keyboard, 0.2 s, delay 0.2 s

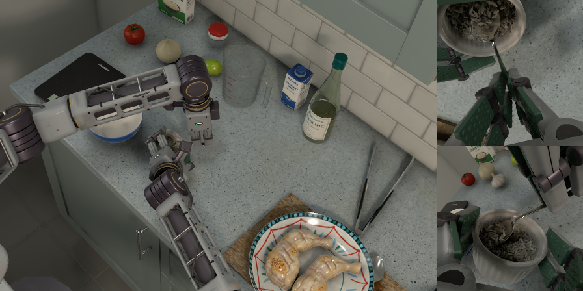R -39 1182 856, -1 50 87, 67 64 -36, 89. L 40 1160 869, 14 99 1, -6 0 100, 7. Camera 1262, 6 80 59, 100 -7 0

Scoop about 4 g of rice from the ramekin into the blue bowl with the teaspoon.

R> x9 L> d4 r10 l5 x7
